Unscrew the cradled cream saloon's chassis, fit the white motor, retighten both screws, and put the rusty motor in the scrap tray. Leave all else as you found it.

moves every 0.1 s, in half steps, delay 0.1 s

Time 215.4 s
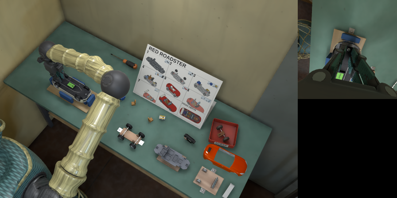C560 R384876505500600500554500584018e470778431

R539454514500502500540
R573458527500502500539
R600474539
R610492541500502500500
R611500543
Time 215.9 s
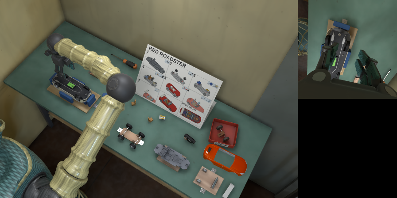C560 R398867510500600500554500584060e477777425

R611500543
R610500542
R611500543
R612500543500502500500
R611502543
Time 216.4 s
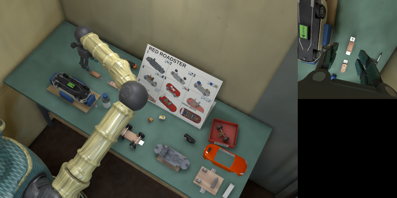C560 R429866522500600500555500583060e489784420

R610502542501502497500
R608504542
R611510543
R608520542502502499500
R599538537
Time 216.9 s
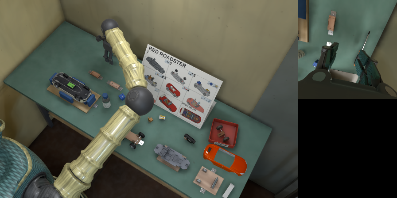C560 R459868534500600499556501583060e494792420

R582552532
R551554521
R517544510
R501524502
hold
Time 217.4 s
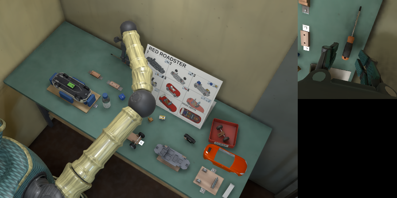C560 R478880541499600500557501582060e496803423

hold
hold
R498514501500500500494
R501532502
R503548501
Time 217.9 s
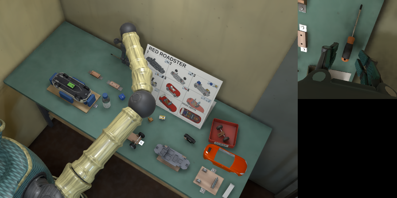C560 R478883540500600500557500582060e496804423

R503550501
R502544499
R500532500
R500516500
R500504500
